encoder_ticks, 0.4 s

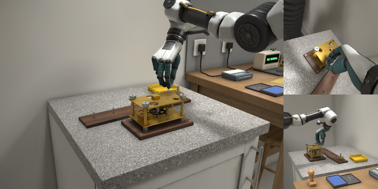R joints 52 34 47 59 -110 -95, 504 -445 992, 0 0 -100, 12 99 0, 12, tips 15 32 124, 24 61 126, 6 58 125, -10 43 56, -22 41 51. Torso joints 440. Base. Camera 198 306 1227, 45 -83 -32, -88 -48 0
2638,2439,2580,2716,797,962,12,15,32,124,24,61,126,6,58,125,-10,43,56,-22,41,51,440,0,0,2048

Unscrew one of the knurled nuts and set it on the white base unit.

2510,2445,2819,2782,889,1253,0,17,40,122,23,54,124,6,56,124,-11,43,57,-21,41,51,440,0,0,2048
